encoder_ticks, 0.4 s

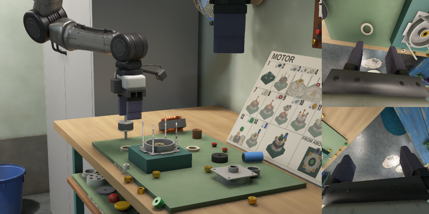R joints 52 61 -60 122 73 -95 55, 419 -300 361, 0 0 -100, 0 -100 0, 94. L joints -30 36 -18 128 20 -86 64, 184 278 122, 0 0 -100, 51 -86 0, 48. Torso joints 590. Base. Camera 400 -1014 418, -10 97 -21, 99 10 0
2637,2746,1363,3436,2876,967,2676,94,1704,2463,1848,3504,2274,1072,2782,48,590,0,0,2048

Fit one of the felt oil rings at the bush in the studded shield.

2637,2746,1363,3436,2875,967,2676,94,1681,2449,1839,3376,2252,1209,2744,48,590,0,0,2048
